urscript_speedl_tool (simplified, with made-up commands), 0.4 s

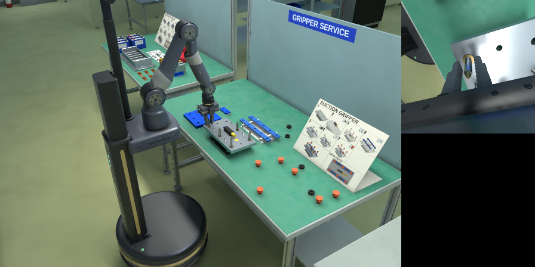R -6 1050 1751, 0 100 0, 88 0 47, 24. Base. Camera 1140, -3 54 84, 100 5 0

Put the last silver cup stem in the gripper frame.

speedl(in_tool([0.005, 0.003, -0.041, 0.00, 0.00, 0.00]), a=5)
rq_move(191)
set_base([0.000, 0.000, 0.000])
